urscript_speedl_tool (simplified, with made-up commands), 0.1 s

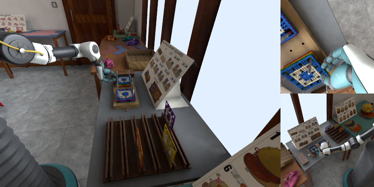R -157 379 744, 71 50 50, -49 86 -17, 12, tips 15 33 124, 24 60 125, 6 60 125, -10 41 66, -21 39 60. Base. Camera 445, 2 56 83, 100 -3 0

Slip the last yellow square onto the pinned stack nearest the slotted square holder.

speedl(in_tool([-0.017, -0.039, -0.075, 0.13, 0.13, 0.27]), a=5)
rq_move(223)
set_thumb([0.000, 0.000, 0.000])
set_index([0.000, 0.000, 0.000])
set_middle([0.000, 0.000, 0.000])
set_ring([0.000, 0.000, 0.000])
set_little([0.000, 0.000, 0.000])
set_base([0.000, 0.000, 0.00])
